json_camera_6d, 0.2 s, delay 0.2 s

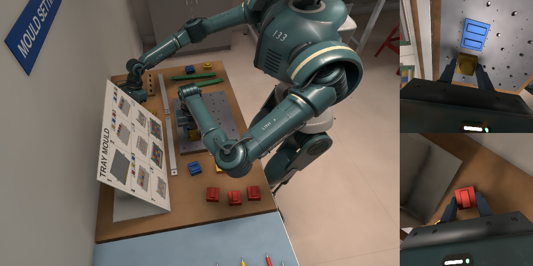R -298 -87 1158, -19 85 49, -81 -42 42, 42. L -25 1 1035, 5 65 76, 99 -15 6, 45. Base. Camera 832, -6 -65 -76
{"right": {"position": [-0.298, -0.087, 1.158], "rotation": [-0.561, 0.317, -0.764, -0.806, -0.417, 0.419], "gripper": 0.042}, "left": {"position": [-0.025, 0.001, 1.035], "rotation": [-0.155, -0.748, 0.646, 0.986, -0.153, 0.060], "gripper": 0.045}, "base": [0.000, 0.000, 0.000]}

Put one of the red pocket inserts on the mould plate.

{"right": {"position": [-0.263, -0.136, 1.125], "rotation": [-0.515, 0.338, -0.787, -0.840, -0.380, 0.387], "gripper": 0.032}, "left": {"position": [0.010, 0.011, 0.977], "rotation": [-0.132, -0.804, 0.580, 0.990, -0.135, 0.038], "gripper": 0.045}, "base": [0.000, 0.000, 0.000]}
